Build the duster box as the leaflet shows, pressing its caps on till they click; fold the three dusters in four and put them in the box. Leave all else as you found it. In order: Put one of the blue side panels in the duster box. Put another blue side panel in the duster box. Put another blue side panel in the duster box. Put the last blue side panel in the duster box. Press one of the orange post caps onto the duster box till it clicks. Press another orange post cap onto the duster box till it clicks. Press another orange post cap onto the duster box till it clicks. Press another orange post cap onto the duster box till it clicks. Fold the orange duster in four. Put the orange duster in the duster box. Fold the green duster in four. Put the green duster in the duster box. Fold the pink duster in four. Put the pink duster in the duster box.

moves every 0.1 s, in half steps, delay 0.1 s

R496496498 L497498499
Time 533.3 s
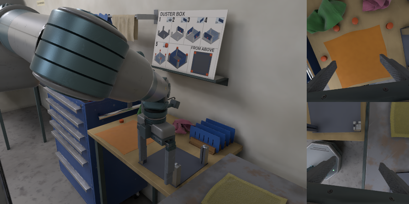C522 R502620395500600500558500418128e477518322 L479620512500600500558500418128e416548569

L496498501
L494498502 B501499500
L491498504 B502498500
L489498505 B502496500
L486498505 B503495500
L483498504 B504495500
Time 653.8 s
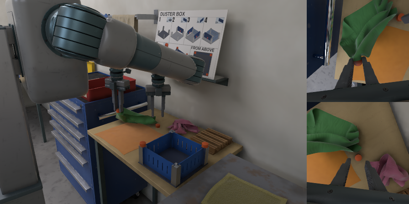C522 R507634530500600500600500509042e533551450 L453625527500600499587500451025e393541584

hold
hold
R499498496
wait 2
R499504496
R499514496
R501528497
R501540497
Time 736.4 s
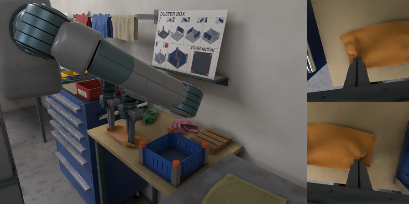C522 R474646482500600500567500426002e525567415 L445646514500600500567500426002e396556580

R490510490 L490510490
hold
R497502495
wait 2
R499500498 L498500497
hold
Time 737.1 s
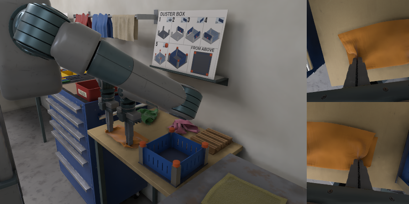C522 R473648480500600500567500426002e524569414 L443648513500600500567500426002e396558579

R498502497 L497502495
R495504496 L497504495
R495506496 L497506495
R495506496 L497506495
R497504495
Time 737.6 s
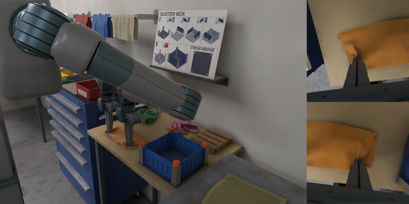C522 R472649480500600500567500426002e524569414 L443649512500600500567500426002e396559579

L496504498
hold
hold
R499500498
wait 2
R501500494500500500510 L496500501500500500510
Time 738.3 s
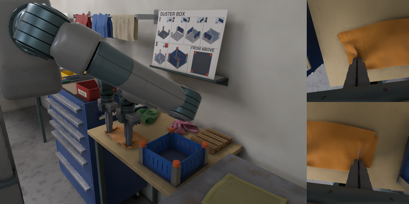C522 R472650480500600500567500426002e523570414 L443650512500600500567500426002e396559579

R504500492500500500516 L492500503500500500516
R508500490 L490500507
R508500490500500500507 L490500507500500500507
R508500490 L490500507
R506500491500500500507 L491500508500500500507
